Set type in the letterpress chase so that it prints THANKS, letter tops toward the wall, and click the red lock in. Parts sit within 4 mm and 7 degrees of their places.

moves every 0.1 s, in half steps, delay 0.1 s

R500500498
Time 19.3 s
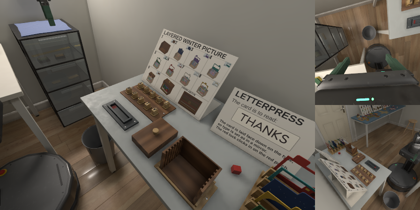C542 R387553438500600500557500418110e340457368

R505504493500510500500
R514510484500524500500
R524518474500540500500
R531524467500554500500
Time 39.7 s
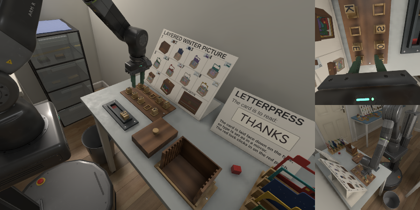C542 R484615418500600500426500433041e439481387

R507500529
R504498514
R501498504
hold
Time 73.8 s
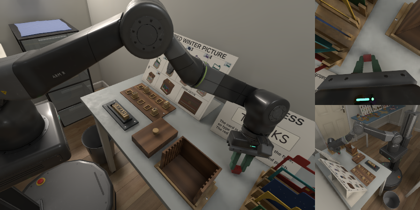C542 R575621312495597475402500521023e496524337

R452456530
R425460551500496500500
R407468564500490500500
R400476571500482500500
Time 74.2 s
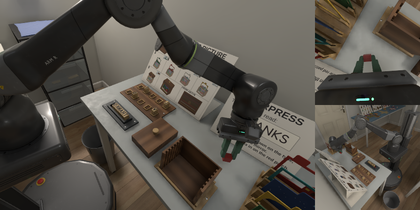C542 R564613320496597474402501518023e490510340

R396480572500476502500
R396484570500472502500
R393488568500472502500
R393488568500472500500
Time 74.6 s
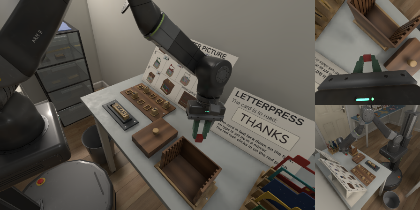C542 R542610335501596474400501499023e476492349

R394490570500470500500
R393490568500470502500
R393492568502470502500
R393494566502470502500
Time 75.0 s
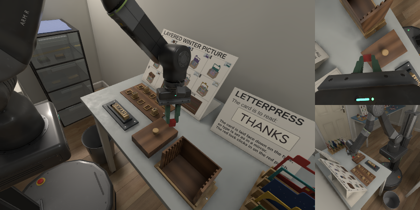C542 R519608350506596474403500477023e461480357

R391496564500472500500
R391498562500472500500
R391498562500472502500
R390500560502470502500
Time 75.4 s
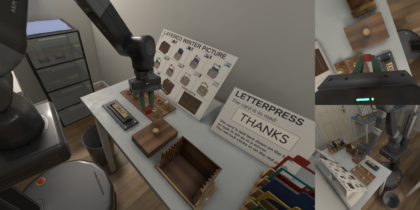C542 R495607364512596476410501456023e445472364

R388502559502470502500
R391504552500472502500
R400506547500474502500
R415510540500482502500
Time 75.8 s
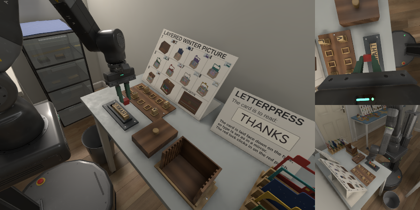C542 R472608377517596479422500437023e431468370

R432512533502492500500
R453512522
R474514512
R489512506
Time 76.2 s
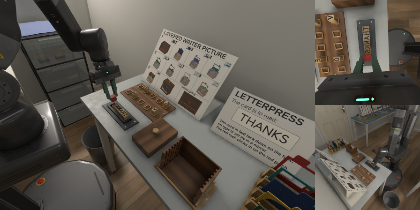C542 R458610383518597481426501433023e422468376

hold
hold
hold
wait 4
R504502497
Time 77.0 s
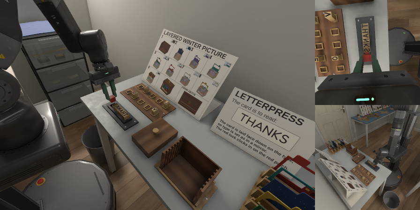C542 R458612383518597481426501433023e422469378

hold
hold
hold
R500510498
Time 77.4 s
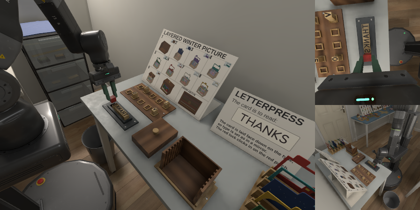C542 R458612383518597481426501433023e423469378

R500520498
R500526498
R500526498
R500522498
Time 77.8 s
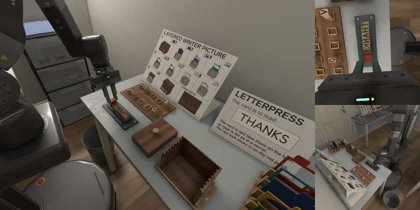C542 R458616383518597481426501433023e425472381

R498518498
R500518498
R500518498
R502516498
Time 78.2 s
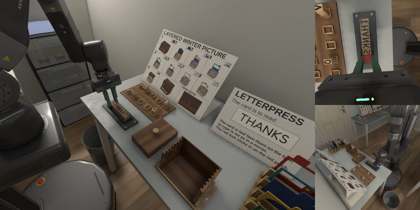C542 R458621383518597481426501433023e429475385

R501520496
R501520496500500502500
hold
hold
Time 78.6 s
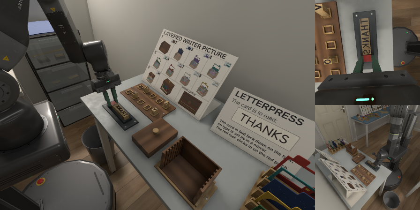C542 R458621383518596481426501433023e429476386

R502512498
R502504498
R500500498
R500496498
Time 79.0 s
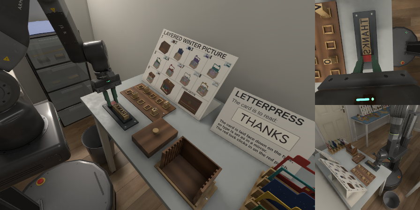C542 R458621383518597481426501433023e429476385

hold
hold
R500498498
R500502498
hold
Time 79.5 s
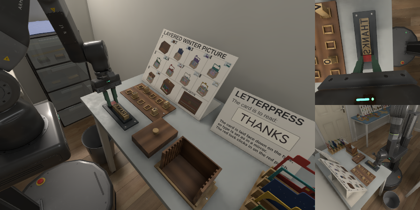C542 R458621383518597481426501433023e429475385

hold
R500502498500500500518
hold
hold
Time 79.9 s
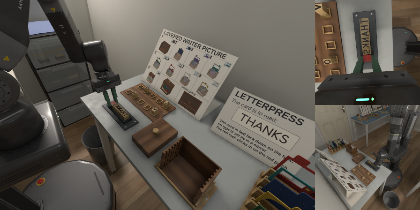C542 R458621383518596481426501433023e429475386

hold
hold
hold
hold
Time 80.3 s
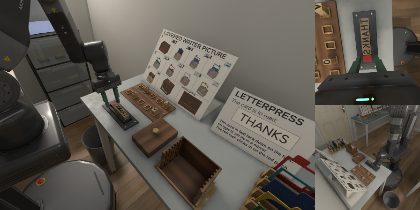C542 R458621383518597481426501433041e429476386

hold
R500484498
R500464498502500502500
R498438500510500511500
R494420503519500517500
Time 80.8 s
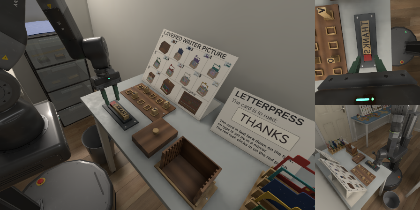C542 R458616383516597482426500433041e427473382

R493420505522500521500
R493432505519500519500
R497454505514500514500
R498472502509500509500
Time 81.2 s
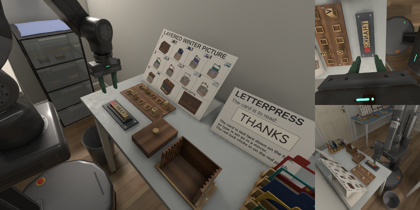C542 R457600384503600498426501433041e418461363

R498486500
hold
hold
R500500500
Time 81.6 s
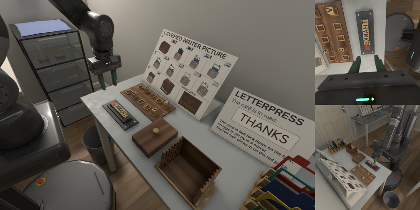C542 R457597384500600500426500433041e416460358

hold
hold
hold
hold
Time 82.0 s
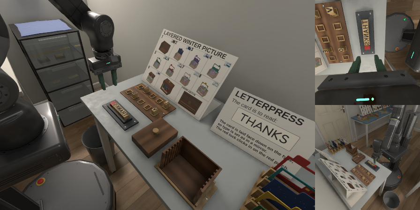C542 R457597385500600500426500433041e416460358

hold
hold
hold
hold
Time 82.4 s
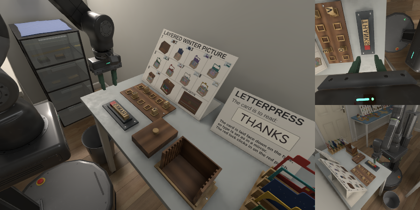C542 R457597385500600500426500433041e416460358

done
